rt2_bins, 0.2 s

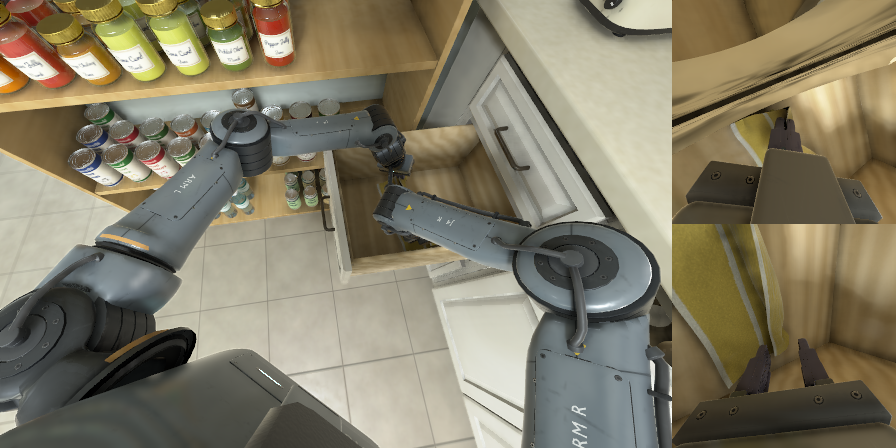R 552 -102 522, 42 -45 -79, 59 -52 61, 40. L 689 65 540, 40 -26 -88, 9 -94 32, 2. Base. Head 31 69. Camera 208 29 1184, 31 19 -93, 52 -85 0

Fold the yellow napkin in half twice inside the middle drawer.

0 128 128 128 128 128 128 146 128 128 138 125 129 131 255 128 128 128 128 128
